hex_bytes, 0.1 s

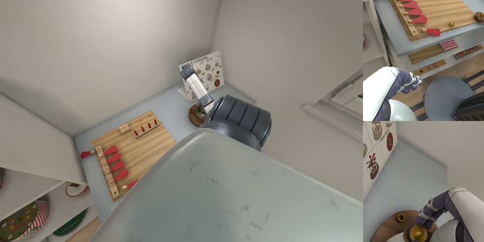R 128 588 650, 0 100 0, 93 1 38, 22, tips 15 28 124, 24 65 126, 7 64 125, -10 42 56, -22 42 51. L -262 515 -301, 68 74 1, 41 -37 -83, 96, tips 15 12 123, 21 -106 124, 4 -106 125, -13 -107 122, -28 -104 102. Base. Head -58 55. Camera 1521, 0 82 58, 100 0 0

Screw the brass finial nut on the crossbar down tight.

7F37FE7FE7FD804828EDF800800800800800800800800800800800800800800800800800800800800800000800800800800800800800800800800800800800800800800800800800800
